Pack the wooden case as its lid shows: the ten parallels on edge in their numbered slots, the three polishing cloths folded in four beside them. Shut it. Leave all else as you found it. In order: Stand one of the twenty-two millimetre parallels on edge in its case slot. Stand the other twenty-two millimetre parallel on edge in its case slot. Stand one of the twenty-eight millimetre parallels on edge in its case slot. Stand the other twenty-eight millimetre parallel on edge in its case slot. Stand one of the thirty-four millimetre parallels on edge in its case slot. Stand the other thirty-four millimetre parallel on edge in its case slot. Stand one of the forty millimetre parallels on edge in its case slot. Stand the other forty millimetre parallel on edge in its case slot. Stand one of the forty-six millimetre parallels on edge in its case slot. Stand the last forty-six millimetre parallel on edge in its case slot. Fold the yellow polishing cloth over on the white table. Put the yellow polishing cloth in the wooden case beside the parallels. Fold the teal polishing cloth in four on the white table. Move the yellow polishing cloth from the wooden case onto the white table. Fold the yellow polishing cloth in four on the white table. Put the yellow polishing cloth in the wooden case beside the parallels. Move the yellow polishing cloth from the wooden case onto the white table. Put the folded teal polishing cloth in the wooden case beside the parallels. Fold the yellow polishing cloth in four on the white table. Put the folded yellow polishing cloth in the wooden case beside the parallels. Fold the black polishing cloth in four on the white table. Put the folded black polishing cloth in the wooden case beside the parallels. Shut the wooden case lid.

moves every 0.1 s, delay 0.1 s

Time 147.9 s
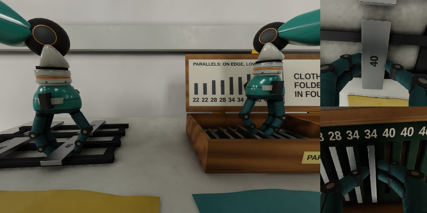C512 R571535336501600496600499500013t500484645i512514646m488514646e612470278 L446540321500600500600500506034t500525645i512475646m488475647e389458279 E500512

Rt500498500
hold
hold
hold
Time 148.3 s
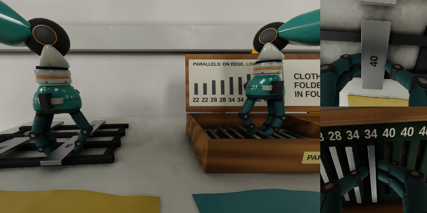C512 R571535336501600496600499500014t500483644i512514646m488514646e612470278 L446540321500600500600500506033t500525645i512475646m488475647e390458279 E500512

R500501500
R501502500
hold
Rt500501500
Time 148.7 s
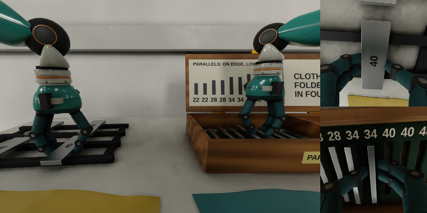C512 R571535336501600496600499500015t500482645i512514646m488514646e612471278 L446540321500600500600500506033t500525645i512475646m488475647e390458279 E500512

hold
hold
R500499499 L500499500
R500498499 L500497500
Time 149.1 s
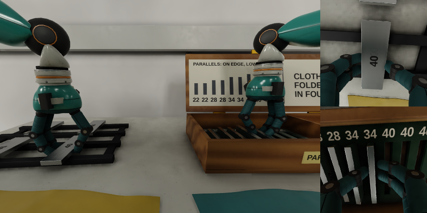C512 R572535336502600496600498500014t500483644i512514646m488514646e612471277 L446540321500600500600500506033t500525645i512475646m488475647e390458279 E500512

R500494500 L500493500
R499490500 L501488499
R499484499 L502483500500500499500
R498479498501500500500t500497500i500505500m500505500 L505479500500500497500
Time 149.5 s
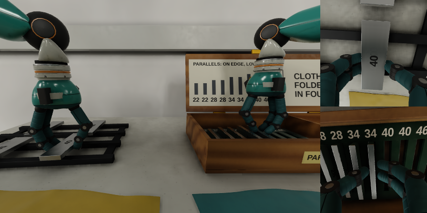C512 R571532336502600496600498500014t500483644i512514646m488514646e612470277 L446537321500600500600500506033t500525645i512475646m488475647e389457278 E500512

R497473497502500501500t500497501e503485497 L510477501501500493500
R494468495502500501500t500495501i500506501m500506501e502483497 L516477500501500488500
R490468495502500501500e499486500 L520478500501501485500
R484471495e496488502 L522477501501501483500
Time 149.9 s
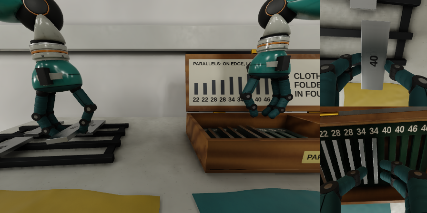C512 R569519335500600499600500500022t500480645i512519646m488519647e613464276 L452527321514599501599486506033t500525645i512475646m488475647e387454276 E500512

R476479496501500500500m500501500e490491507 L523479501501501482500
R468482497i500501500 L521480501502501482500
R464487497 L518486500501501482500
R463489497 L514491501501501482500
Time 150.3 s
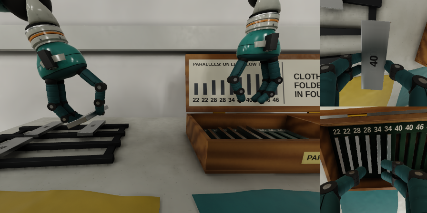C513 R556511338500600500600500501025t500478645i512520647m488521647e609461284 L461520324539592502592461506033t500525645i512475647m488475647e384456274 E500512

R462489497 L512493501501501482500
R462489497 L511495501501501482500
R462489497 L511496501501501482500e492511493
R462489498 L511496501501501482500
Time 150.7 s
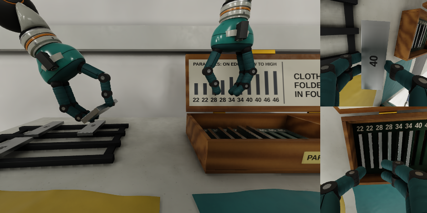C512 R541506333500600500600500500025t500478645i512521647m488521647e599458285 L468516322563578502578437503033t500525645i512474647m488474647e380460269 E500512

R462490498e471492512 L511496500501500483500
R462489497e471491510 L511496500501500483500
R463489497e471493509 L511496500501501482500
R464491497e471495508 L511497501500501482500
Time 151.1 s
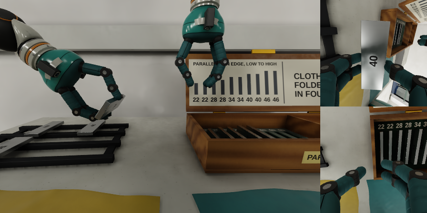C512 R524501332500600500600500500026t500478645i512521647m488521647e587455291 L474514322581559502559419502033t500525645i512474647m488474647e377466267 E500512

R466494498e471496507 L512497501500501482500
R469496499e473496505 L512496500501501482500
R474499499 L512497500501501482500
R478501499 L513497500501500482500t500469486i500528489m500528489
